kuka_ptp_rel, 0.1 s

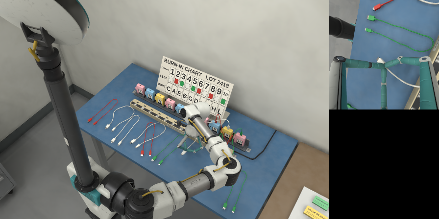R joints 82 30 -87 93 99 -92 78, 535 -68 820, -33 8 -94, 91 -23 -34, 1, tips 0 -5 167, 8 4 167, -7 3 167. Torso joints 316. Base. Camera -284 -604 2300, 51 41 -75, 59 -81 -4

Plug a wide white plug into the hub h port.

GRIP(0.0)
SET_thumb({thumb_x 0.0, thumb_y 1.4, thumb_z 0.1})
SET_index({index_x -1.2, index_y -0.2, index_z -0.2})
